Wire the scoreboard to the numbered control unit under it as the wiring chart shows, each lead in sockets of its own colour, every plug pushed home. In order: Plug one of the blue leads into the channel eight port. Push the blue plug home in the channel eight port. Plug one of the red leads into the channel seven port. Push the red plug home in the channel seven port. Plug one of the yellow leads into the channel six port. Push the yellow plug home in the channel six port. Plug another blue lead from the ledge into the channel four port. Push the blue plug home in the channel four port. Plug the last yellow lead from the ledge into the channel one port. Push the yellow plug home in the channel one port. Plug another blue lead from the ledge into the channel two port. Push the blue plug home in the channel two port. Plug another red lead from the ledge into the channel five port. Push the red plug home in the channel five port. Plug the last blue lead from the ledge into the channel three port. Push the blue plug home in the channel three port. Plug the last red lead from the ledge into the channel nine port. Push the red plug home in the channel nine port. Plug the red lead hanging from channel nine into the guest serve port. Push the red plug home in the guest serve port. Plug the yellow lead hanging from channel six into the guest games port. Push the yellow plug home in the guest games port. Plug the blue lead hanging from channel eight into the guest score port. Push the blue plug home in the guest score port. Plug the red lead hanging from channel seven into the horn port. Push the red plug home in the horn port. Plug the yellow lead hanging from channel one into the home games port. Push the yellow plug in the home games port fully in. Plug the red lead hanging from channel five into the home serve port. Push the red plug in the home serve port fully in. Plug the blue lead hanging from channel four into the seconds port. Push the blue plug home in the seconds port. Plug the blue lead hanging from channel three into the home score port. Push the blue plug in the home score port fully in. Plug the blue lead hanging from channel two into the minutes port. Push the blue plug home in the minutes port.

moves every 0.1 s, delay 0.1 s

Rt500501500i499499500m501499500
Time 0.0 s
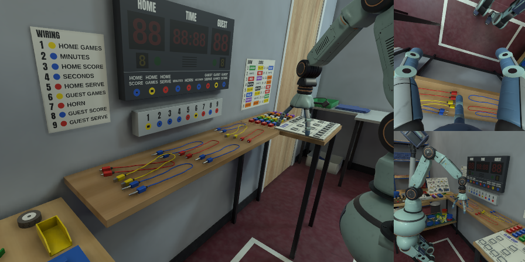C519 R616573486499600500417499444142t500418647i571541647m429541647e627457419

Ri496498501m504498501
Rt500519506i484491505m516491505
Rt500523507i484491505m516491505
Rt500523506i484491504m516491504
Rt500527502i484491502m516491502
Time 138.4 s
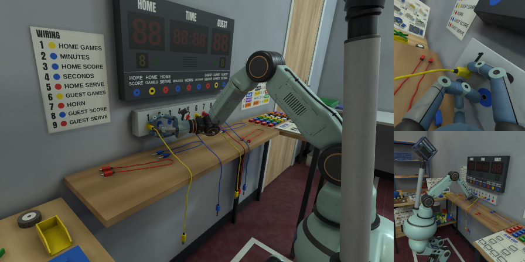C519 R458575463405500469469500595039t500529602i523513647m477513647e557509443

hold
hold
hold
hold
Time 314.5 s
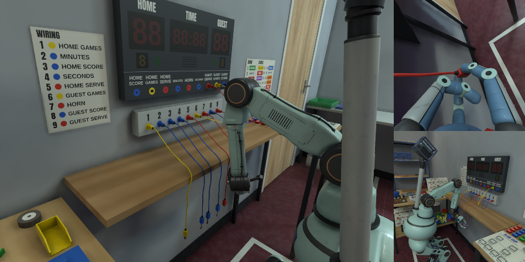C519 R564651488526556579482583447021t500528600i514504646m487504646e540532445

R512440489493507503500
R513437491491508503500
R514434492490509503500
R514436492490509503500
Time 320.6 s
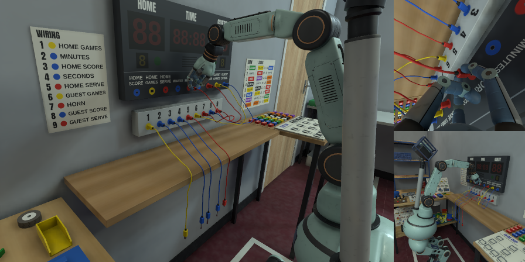C519 R499538502465587535439451561021t500527600i514504646m487505646e582483418

R497500503
R497500502
hold
hold
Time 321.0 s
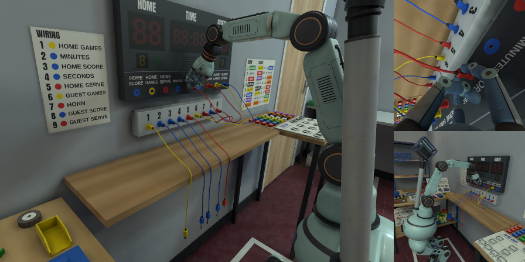C519 R497538503465587535438451561021t500528600i514503646m487504646e580484419

R499500501
hold
R499500501
R496499503
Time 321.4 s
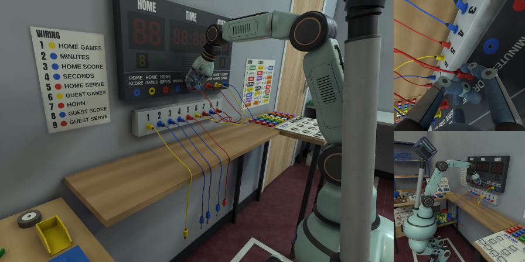C519 R497538503465587535439451561021t500528600i514503646m487503646e580484420

R494499506
R495500505
hold
hold
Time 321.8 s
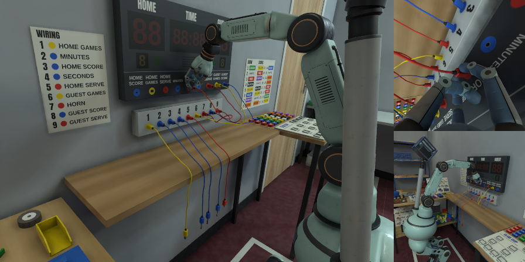C519 R496537504465587535438451561020t500527600i514500645m488500645e579485421

hold
hold
Ri506504499m494504499
hold
Ri506504499m494504499
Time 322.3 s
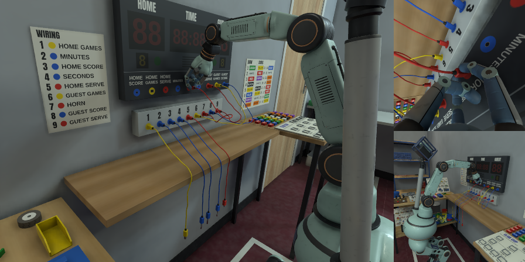C519 R496537505465587535439450561022t500528600i516501644m486502644e579485421

Rt500501501i507504499m494504499
Rt500501502i507508502m492508502
Ri504508503m494508503
Ri501506503m497506503
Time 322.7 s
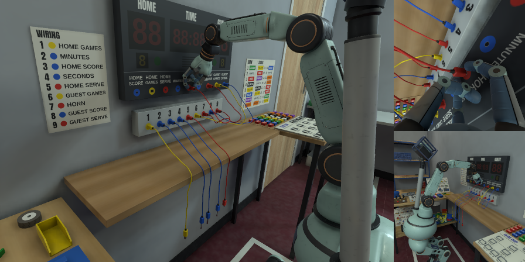C519 R496537505465587535438450561035t500528602i524508644m478508644e579485421

Ri499503502
Ri498505502
Ri497507502
Ri496508501
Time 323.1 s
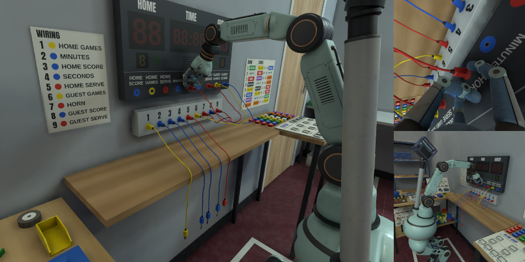C519 R496537505465587535438450561039t500529602i524511647m476512646e579485421

Ri496509500
Ri497509499
Ri499509498
Ri501508498
Ri504508499
R501500499i507507501
R503501497500500500500i509506503
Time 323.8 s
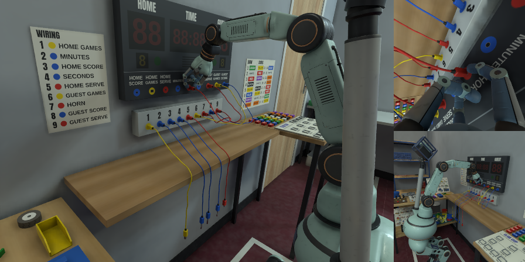C519 R496538504465587535438450561038t500529602i521514644m476512646e579485421

R507501493500499499500i507501503
R510502491499498499500i502494502
R509501491499498499500i497495501
R506501494499498499500i495497500m501501500
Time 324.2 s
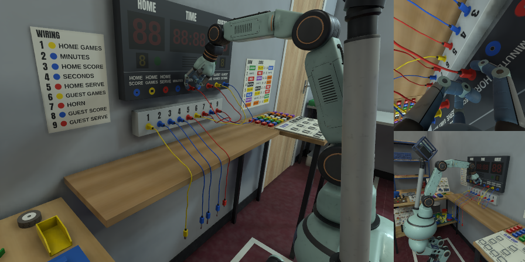C519 R499538501465587534437451560042t500529602i528515647m476512646e582483418

R502501497
R501501499i497500499
hold
hold
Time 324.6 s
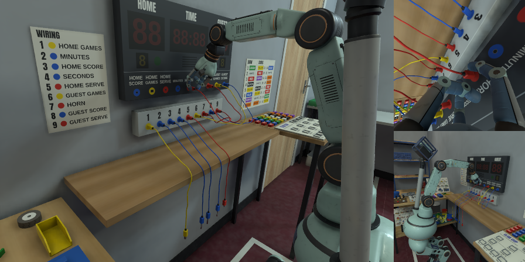C519 R500538500465588533435452559039t500528602i523513647m477513646e583483417

Ri492495500m507496500
Ri494496501m506496501
Ri494496501m506496501
Ri493496500m506496501
Ri492496499m507496500
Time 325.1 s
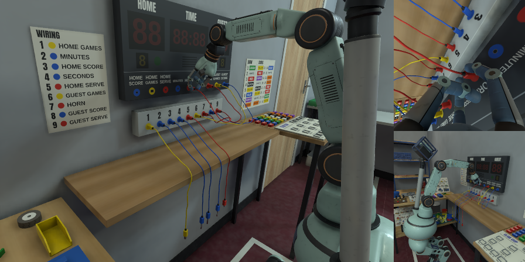C519 R500538500465588533435452559030t500529602i517510648m482510647e583483417

Ri491495498m509495499
Ri492496498m509495498
Ri490495497m511495496
Ri490495496m512495494
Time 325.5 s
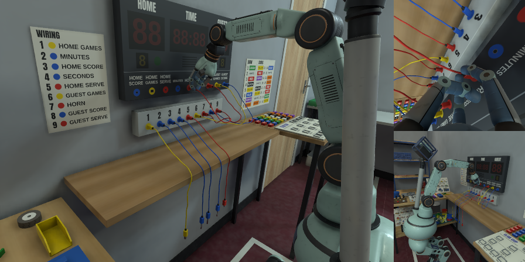C519 R500538500465588533435452559018t500529602i510505647m490505647e583483417

Ri489495495m514494493
Rt500499498i487494493m515495491
Ri485495492m516496492
R500500500i484496491m516497491
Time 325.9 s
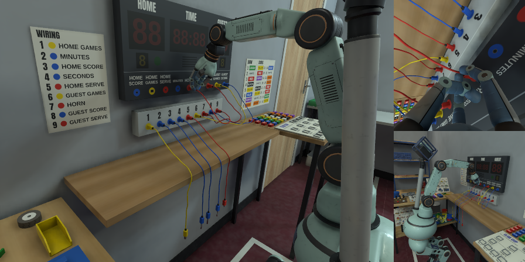C519 R500538500465588533435452559015t500528601i509503647m492503647e583483417

R496499504i484497491m517498491
R492499508
R489498511
R488498512t500501502i494507500m505507500
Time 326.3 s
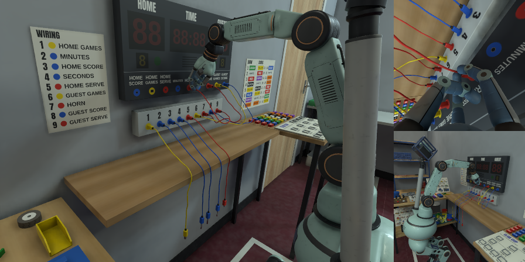C519 R499538502465588532435452559014t500528600i509497645m492497645e581484419

R490499510m505511501
Ri496511502m503512502
Rt500499498i497512503m502513503
Rt500499497i499513503m501513503
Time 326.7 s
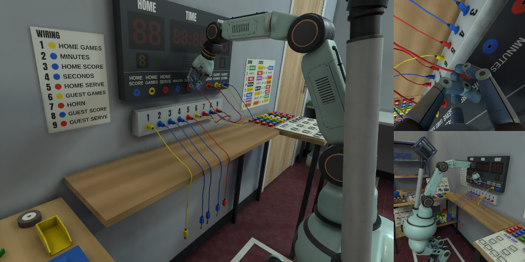C519 R497537503465588532435453560017t500528602i509494644m491494644e579485421

Ri500514504m500514504
Ri507504501m493504501
Ri506504500m493504500
Rt500500501i506505500
Ri504508500m496507500
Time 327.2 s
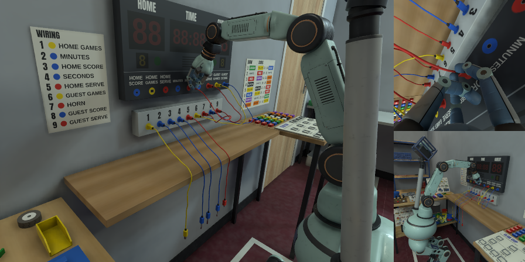C519 R497537504465588532435453559021t500528599i511492642m488493643e579485422

R498501502t500501502i501513501m496508500
Rt500501502i503514503m493506501
Ri506516506m489505502
Rt500499498i508517508
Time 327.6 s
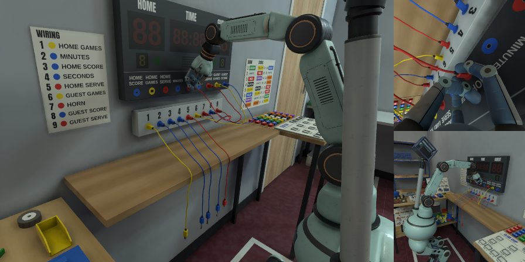C519 R496538504465588532435452559025t500528601i513492638m482502644e578486422

Ri511513506m495501501
Ri510507503m500504501
Ri504503501m502506501
Ri500501500m502507501
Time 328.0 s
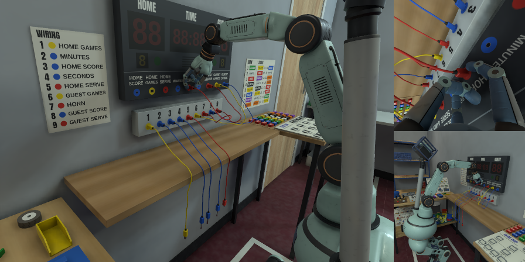C519 R496537505465588533435452559037t500527599i524511647m474505645e578486422

Rt500500501
Ri498501500m501503501
R501496499t500501502
R504493496500499499500t500501502
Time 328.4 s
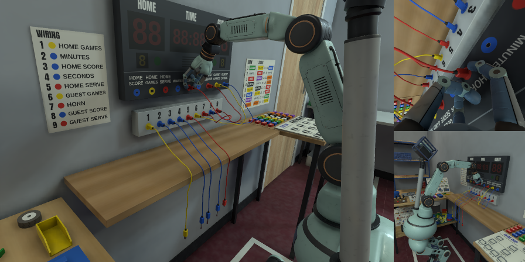C519 R496537505465588533435452559038t500527600i524512647m477512646e578486422

R510490489500498495500
R517490480500496489500
R525492470500493483500
R531496461500491478500
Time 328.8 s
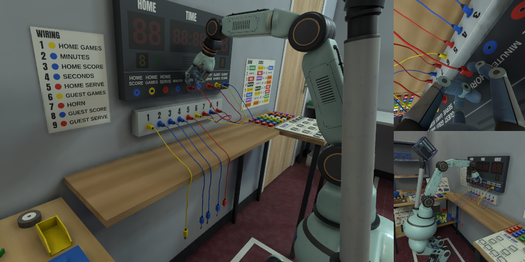C519 R500534500470590532430457557038t500528602i523513647m477513647e580484419

R532501455501489474500
R531506451501487472500
R526510449502485471500
R521513449504483471500
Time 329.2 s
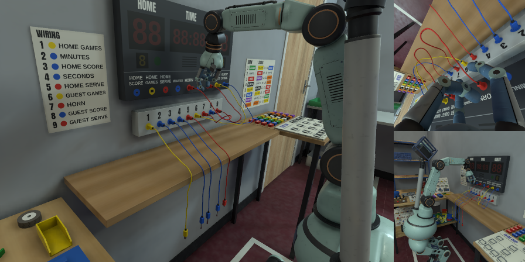C519 R514534481499595530411485543038t500528602i523513647m477513647e585481412

R515516450505482472500
R511519451506481473500
R506524452506479475500
R502527452507477476500
